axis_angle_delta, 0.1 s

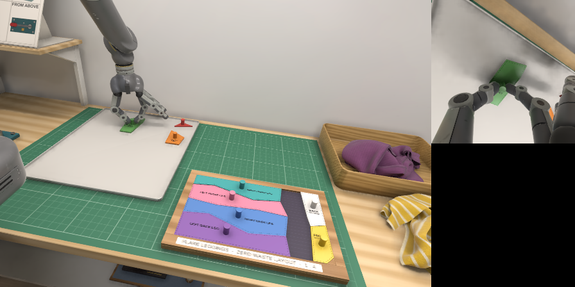R 664 -98 35, 2 -5 -100, 38 -92 5, 9, tips 0 -19 175, 30 122 159, 0 14 177, -30 121 160. Camera -227 -450 485, 86 3 -50, 8 -99 8

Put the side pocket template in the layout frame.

position: 0.0 0.0 0.1; gripper: 0.0; thumb: 0.0 1.3 -0.6; index: 0.0 -0.8 0.6; middle: 0.0 -2.1 -1.0; ring: 0.0 -0.8 0.6
